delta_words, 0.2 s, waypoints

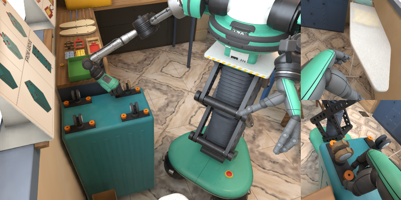R -193 835 964, 13 97 22, 86 0 -52, 12, tips 16 28 124, 15 65 125, 6 44 72, -10 40 63, -21 39 56. L 260 459 381, -67 70 -23, -51 -21 84, 96, tips 15 12 123, 21 -106 124, 4 -106 125, -13 -107 122, -28 -104 102. Base. Camera 1568, -1 68 73, 100 2 0

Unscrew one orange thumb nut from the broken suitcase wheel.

R left 1 down 1 cw 32 open 4t500496500i500502500m500500500r500500500l500500500 L away 1 B500500500
